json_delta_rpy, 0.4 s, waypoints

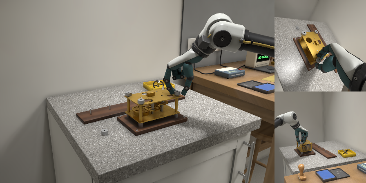R 438 -406 978, -1 -1 -100, 100 3 -1, 21, tips 16 29 124, 24 65 125, 7 65 125, -10 40 61, -22 40 56. Base. Camera 200 306 1227, 45 -83 -32, -88 -48 0

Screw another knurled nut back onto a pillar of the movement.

{"arm": {"position": {"x": 0.8, "y": -1.4, "z": -0.8}, "rotation": {"roll": 0.9, "pitch": 0.1, "yaw": 41.2}, "thumb": {"thumb_x": -0.3, "thumb_y": -0.3, "thumb_z": 0.0}, "index": {"index_x": -0.1, "index_y": -0.6, "index_z": 0.0}, "middle": {"middle_x": 0.2, "middle_y": -0.2, "middle_z": -0.1}, "ring": {"ring_x": 0.0, "ring_y": 0.4, "ring_z": 3.5}, "little": {"little_x": 0.0, "little_y": 0.0, "little_z": 2.0}}}
